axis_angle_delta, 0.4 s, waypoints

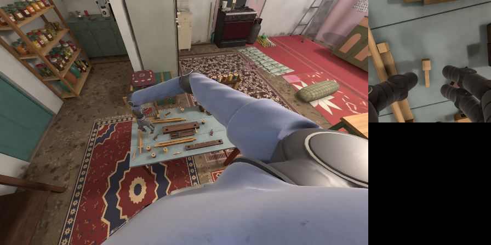R 795 30 67, -3 -4 -100, -47 -88 5, 34, tips 0 -29 177, 15 28 178, -15 28 178. Base. Head -23 53. Camera 127 -31 998, 54 -23 -81, -40 -92 0

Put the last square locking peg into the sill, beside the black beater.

position: 0.2 0.4 -0.5; rotation: 0.12 -0.99 0.00 0.3; gripper: 3.4; thumb: 0.0 0.0 0.0; index: 0.0 0.0 0.0; middle: 0.0 0.0 0.0
base: 0.0 0.0 0.0
head: 0.1 0.0
